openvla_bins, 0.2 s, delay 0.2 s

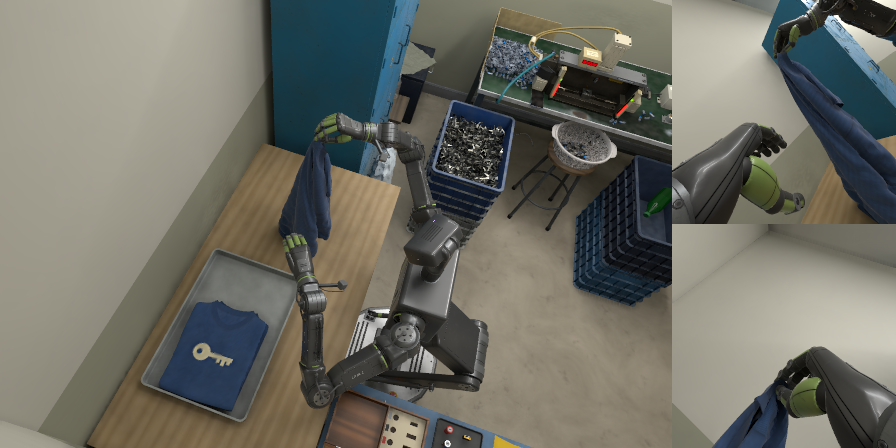R -51 -264 1418, -91 29 28, -39 -44 -81, 0, tips 17 48 121, 24 59 126, 4 53 124, -12 50 122, -28 52 109. L -122 84 1491, -28 -21 94, 14 96 26, 69, tips 15 -5 125, 21 -89 126, 4 -89 125, -12 -90 122, -27 -90 109. Base. Camera 2490, 9 -53 -84

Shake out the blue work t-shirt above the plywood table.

130 122 117 128 128 128 0 128 128 128 128 128 128 128 128 128 128 128 128 128 128 128 129 121 117 128 128 128 184 128 128 128 128 128 128 128 128 128 128 128 128 128 128 128 128 128 128
